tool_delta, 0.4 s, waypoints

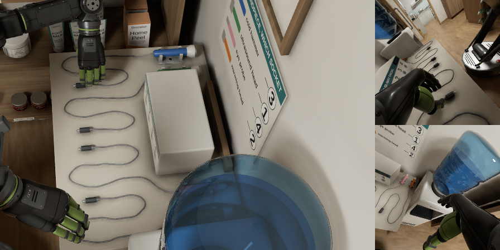R -142 932 358, 0 100 0, 100 0 -8, 96, tips 15 -12 123, 21 106 124, 4 106 125, -13 107 122, -28 104 102. L -155 1252 928, -6 100 -4, -17 3 99, 26, tips 15 -26 124, 21 -67 126, 4 -67 126, -12 -68 122, -28 -70 109. Base. Camera 1309, 10 84 53, 99 -12 0

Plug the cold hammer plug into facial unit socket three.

R500500500 L504505535500501499499t500500500i500500500m500500500r500500500l500500500 B500500500
